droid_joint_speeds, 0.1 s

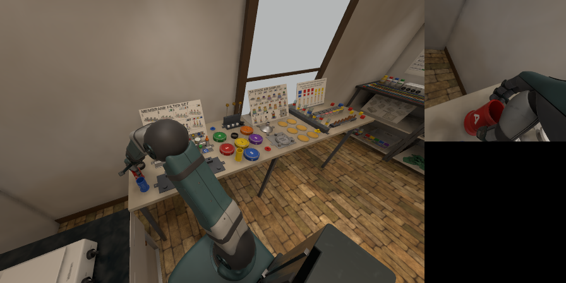R joints -13 32 102 9 0, 647 154 72, -1 0 -100, 97 23 -1, 49, tips 15 15 125, 24 78 125, 6 79 125. Torso joints 549. Base. Head -38 41. Camera 7 121 709, 60 -47 -65, -62 -79 0

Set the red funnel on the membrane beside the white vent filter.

[0.00, 0.06, 0.03, -0.09, 0.00, 0.51, 0.000, -0.015, 0.000, 0.000, 0.000, 0.000, 0.000, 0.000, 0.000, 0.000, 0.000, 0.000, 0.00, 0.00, 0.00]
